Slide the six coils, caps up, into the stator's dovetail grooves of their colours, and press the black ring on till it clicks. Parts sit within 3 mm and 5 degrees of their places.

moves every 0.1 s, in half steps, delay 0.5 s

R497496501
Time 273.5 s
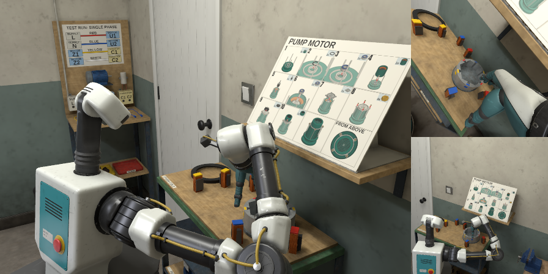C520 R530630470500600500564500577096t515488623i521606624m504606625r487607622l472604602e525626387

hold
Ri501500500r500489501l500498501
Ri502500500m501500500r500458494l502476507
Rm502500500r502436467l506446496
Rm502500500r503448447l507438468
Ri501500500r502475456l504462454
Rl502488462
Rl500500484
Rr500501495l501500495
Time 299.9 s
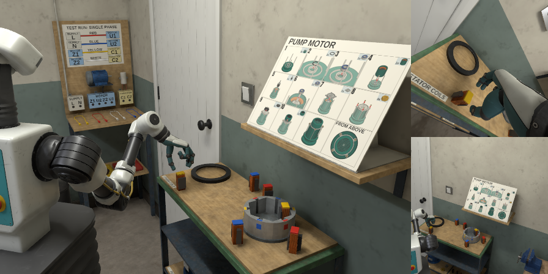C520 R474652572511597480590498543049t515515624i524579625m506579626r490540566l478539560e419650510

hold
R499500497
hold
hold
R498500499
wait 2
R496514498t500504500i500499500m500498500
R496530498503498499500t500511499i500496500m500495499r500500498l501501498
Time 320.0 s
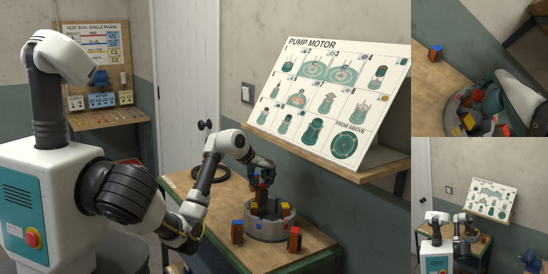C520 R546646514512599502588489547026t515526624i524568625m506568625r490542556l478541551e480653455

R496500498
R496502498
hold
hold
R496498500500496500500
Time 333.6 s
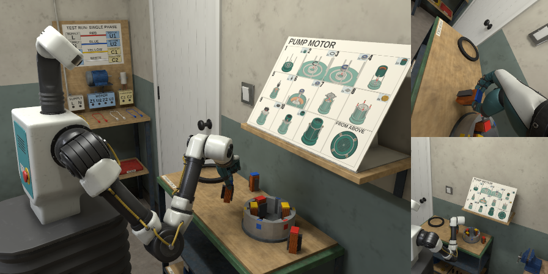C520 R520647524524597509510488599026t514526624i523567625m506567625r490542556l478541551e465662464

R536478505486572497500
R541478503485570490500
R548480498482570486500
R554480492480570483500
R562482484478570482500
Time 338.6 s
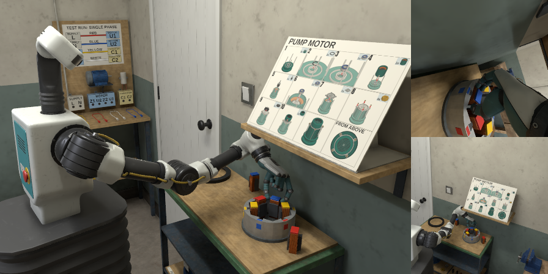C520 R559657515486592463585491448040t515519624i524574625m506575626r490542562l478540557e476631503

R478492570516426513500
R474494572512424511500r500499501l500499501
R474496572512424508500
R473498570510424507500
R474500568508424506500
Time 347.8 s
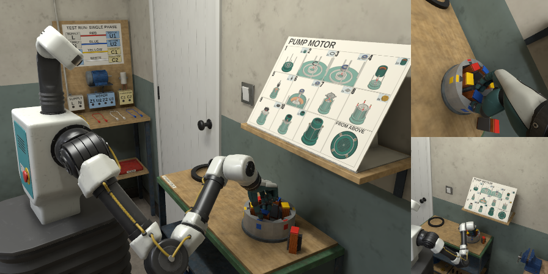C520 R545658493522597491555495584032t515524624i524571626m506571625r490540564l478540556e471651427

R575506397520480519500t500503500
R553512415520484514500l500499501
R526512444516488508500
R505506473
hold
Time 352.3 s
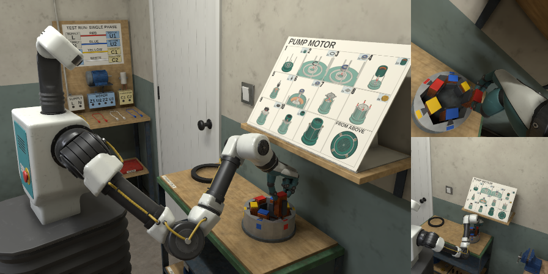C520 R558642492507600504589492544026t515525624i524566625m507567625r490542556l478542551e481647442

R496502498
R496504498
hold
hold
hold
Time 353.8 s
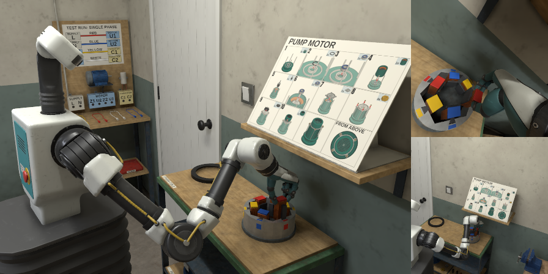C520 R558646491506600503590494544026t516525624i525566625m507567625r490543556l478542551e480648441

R496524495
R495538497
R496540498
R495536497
R495526497
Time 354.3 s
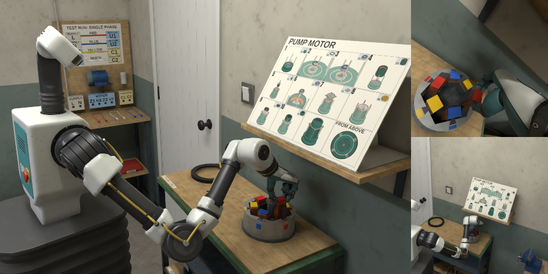C520 R558646492506600503590493544026t516525624i525566625m507567625r490543556l478542551e479648441

R495516497
R496510498t502519495i498490498m499492498
R496504498t501507498i499497499m500497499
R496500498t500499500i500501500m500501500
Rt500497500i500503500m500503500
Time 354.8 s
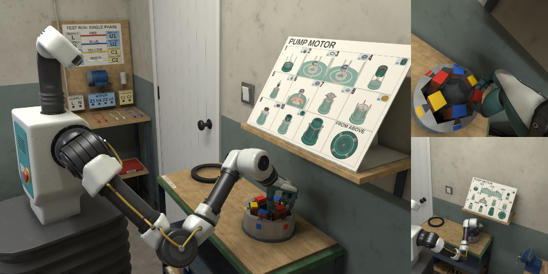C520 R558656492506600503590493544026t516525624i525566625m507567625r490543556l478542551e475652439

Rt500495500i501505500m500505500
Rt499495500i500506500m500506500r500498504l500499504
Rt499497500i500506500m500504500r500499503l500499503
R496500498i499505500r500498507l501498506
Rt500501500i499504500r500499504l500500503
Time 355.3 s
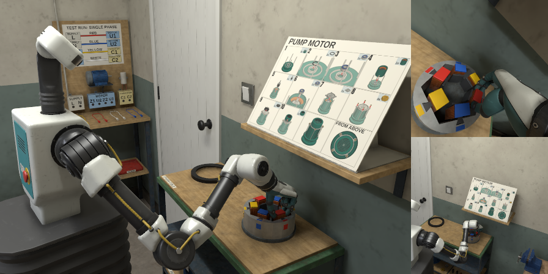C520 R558658492506600503590493544029t516523624i524568625m507568625r490543556l478542551e474653439

Rt500501500l500500503
R496500498i500503500r500500502l500500502
hold
Ri501502500r500500502
Rr500500502l500500501
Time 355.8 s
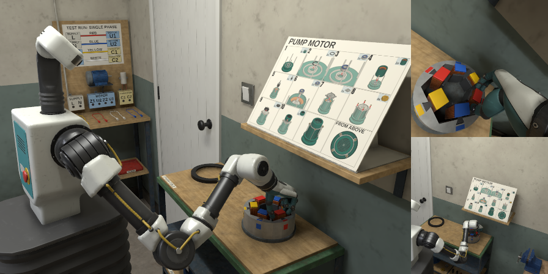C520 R558658492506600503590493544040t515519624i524574625m507574625r490541560l478540554e475653439

Ri501501501
Rr500500502
Ri501500501l501499501
hold
hold
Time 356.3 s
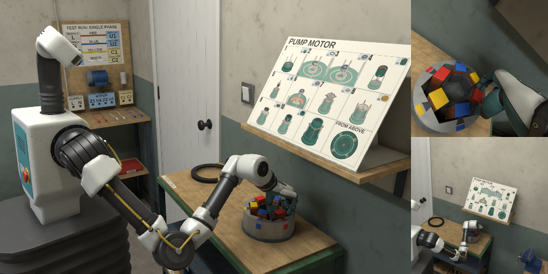C520 R558658492506600503590493544040t515520624i523575625m507574625r490541564l478540558e474653439

hold
R496478500t500499500i501502499m500501500
R494460504500498500500
R485456521498486499500
R472468546496474498500i500501500
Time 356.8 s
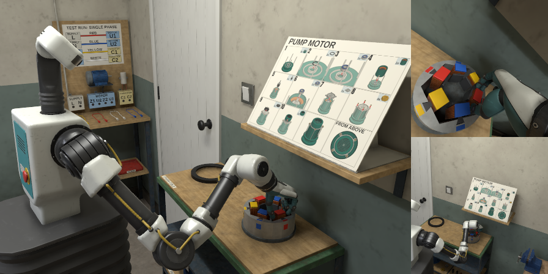C520 R558658492506600503590493544039t515520624i524574626m507574625r490540566l479539560e474653439

R455478580498462499500i499499500
R442484605501454498500
R434492621504450497500
R432500625505448498500
R434512626505448498500
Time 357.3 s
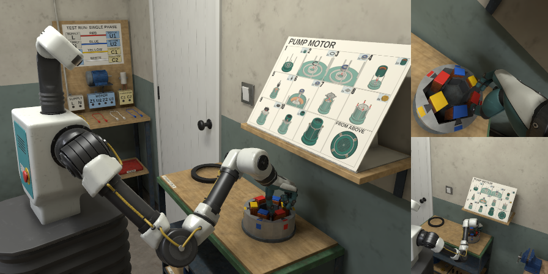C520 R557652494506600503587494549041t515519624i525576625m507575625r490540566l479539560e477652444

R435520626504450500500
R437524627504450502500
R439526628501450503500
R441526629501448503500
R441528629502446501500
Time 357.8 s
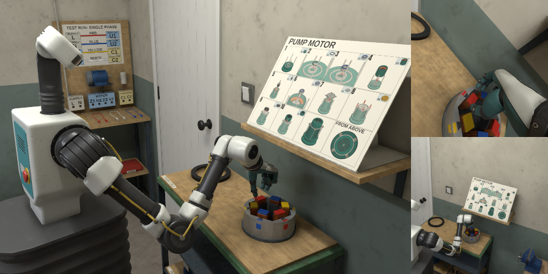C520 R543651521506600507561491578041t515519624i524575625m507575625r490540566l479539560e472656469

R442528627500446500500
R443528626501446498500
R443528621502446496500
R445530611504448497500
R457528584504454497500
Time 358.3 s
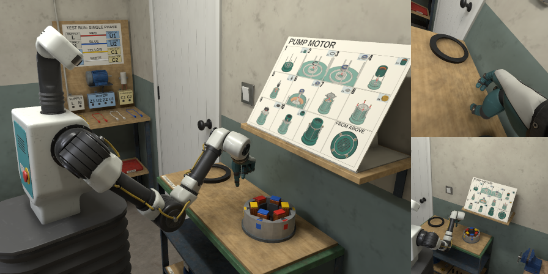C520 R530656550501600509527491596041t515519624i524575625m507575625r490540566l479539560e465654490

R470524554501464498500
R484514523501480498500
hold
hold
hold
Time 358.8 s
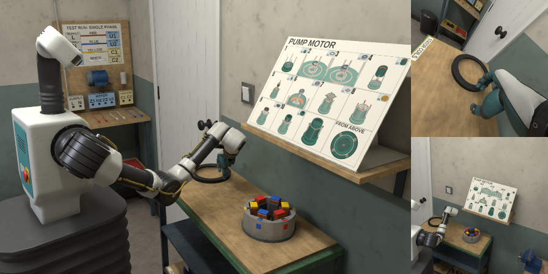C520 R515665583497599510478490597041t515519624i524575625m507575625r490540566l479539560e461639511

hold
Rt500499500i500501501
Rt499492501i498509502m499491497
Rt499482501i495520501m498478480
Rt500474500i495526499m499470461
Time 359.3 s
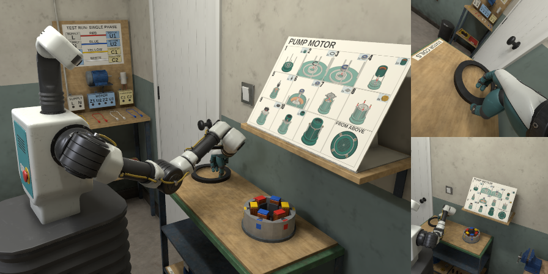C520 R513667588496599510465490593041t515519624i524575625m507575625r490540566l479539560e463635513

Rt501476498i494521497m501479455
Ri496511497m501492471
Rt500494498
Rm500500496
Ri499503499
hold
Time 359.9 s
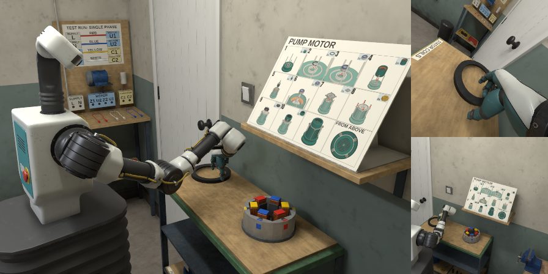C520 R513667588496599510466490593065t515494625i518602625m505545588r490540566l479539560e463636513

hold
hold
hold
hold
hold
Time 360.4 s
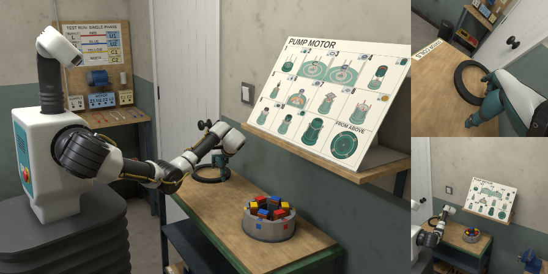C520 R513667588496599510466490593071t515488623i515604624m506544574r490540566l479539560e463636513

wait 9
R492512498t500510502i500496502
R492526498500498500500
R493536496t500509501i500496501
R495530497t500505500i500493501
R493520496t500504500
R493510496t500505500i500494500
R495504497t500505500i500496500
Rt500506500i500496500
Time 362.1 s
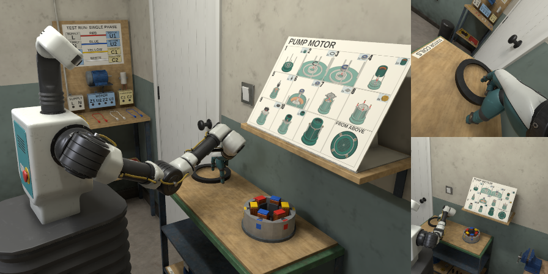C520 R513671588496599510465490593061t515496625i515601625m506544574r490540566l479539560e462636512

Rt500506500i500496500
Rt500507501i500496500
Ri500496500
Ri500496500
Rt499501500i500496500
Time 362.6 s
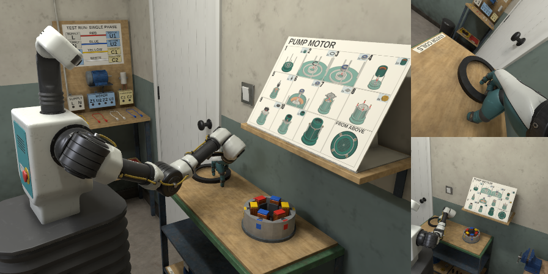C520 R513674588496600509465490593053t516500624i515592626m506544574r490540566l479539560e462637512

Rt499500500i500496500
Ri500496500
Ri499496500
Ri499496500
Ri500496500
Ri500495500
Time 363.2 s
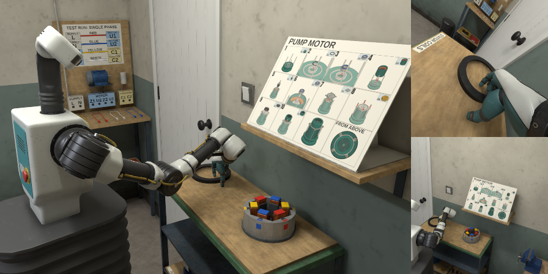C520 R513674588496600509465490593049t516501624i515585626m506544574r490540566l479539560e462637512

Ri500495500
Ri500494500
Ri500494500
Ri500494500
Ri500494500
Ri500494500
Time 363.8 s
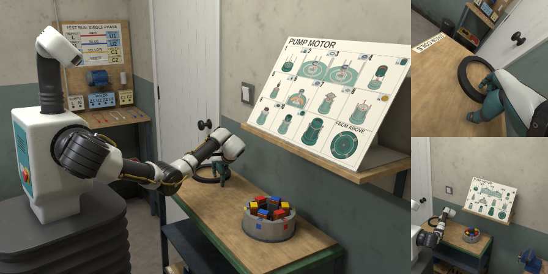C520 R513674588496600509465490593047t516499624i515579626m506544574r490540566l479539560e462637512

Ri500493500
Ri500493500
Ri500493500
Rt499504501i500496499
Rt500511501i502491497m500500499r500500498l500500499
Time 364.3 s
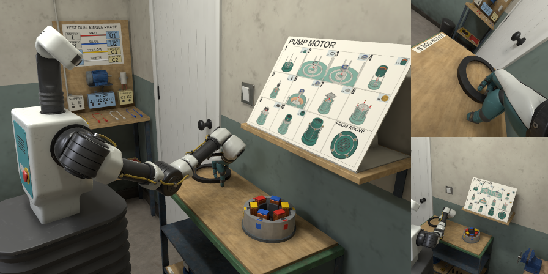C520 R513674588496600509465490593042t516500624i515570626m506544574r490540566l479539560e462637512

Rt500520500i503485494m500500497r500500497l500500497
Rt500525499i503482492
Ri502487494m500500497r500500497l501500497
Rt501521497i502489497m500500497r499500497l501501497
Rt501519497i502490498m500500497
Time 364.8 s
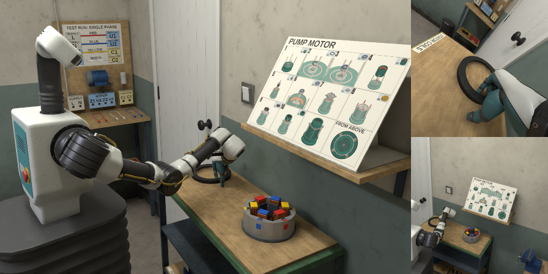C520 R513674588496600509465490593037t516500625i515561626m506544574r490540566l479539560e462637512

Rt501519497i502488497m500500497r500500497l500500498
Rt501519496i502484494m500500497l500500498
Rm500500497r500501497l500500498
Rt502520496m500500497l500501498
Rm500500497r500501498
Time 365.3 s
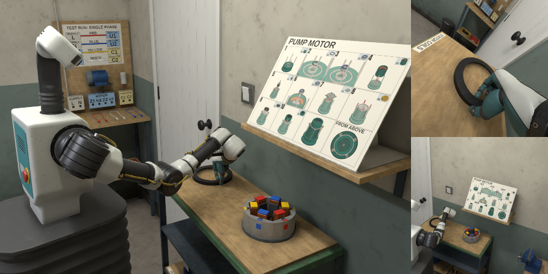C520 R513675588496600509465490593015t515515625i518546620m506544570r490540562l479539556e462637512

hold
Rt502522496m500501498r500501498l500501499
hold
hold
R494492495500502500500
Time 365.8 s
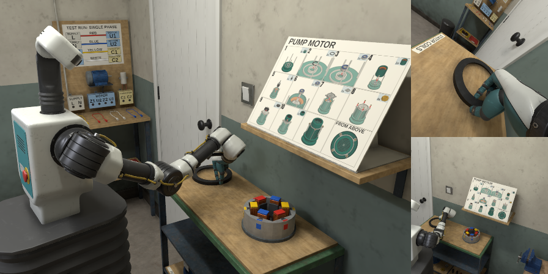C520 R513674588496599510465489593015t515514624i518545623m506544565r490541558l479540552e462637512

R496476491500506500500
R502462474501516498500
R510450449501528498500
R522448417499542497500t503520497i503485492r499501500
R532444393498548499500t502522495i503483491
R535448379500552500500i504481490
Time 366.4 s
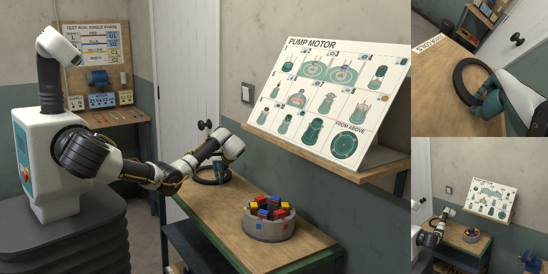C520 R513673588496599510466489593014t515515624i518544623m506545562r490542556l478541551e462638511

R534450372501552498500t501519496
R532454372502552496500t501518496i503483491
R532456371502552496500t502516496i501494496
R531462374502550496500t500503501i497514505m500499512r500498510l501498509
R520476413501534498500t501505502
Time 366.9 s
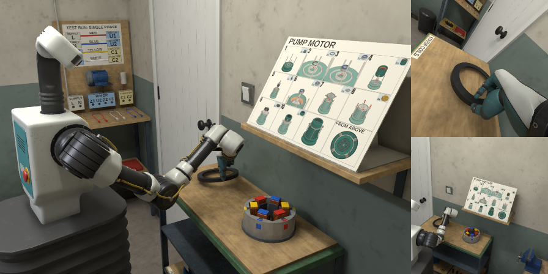C520 R519662571500599511495489599008t515522624i518546624m506545562r490543556l478541551e459650501

Ri498510504
Rt500506501l500500502
R495498504t500507500
R496498498500500500500t500507500
Rt500507500
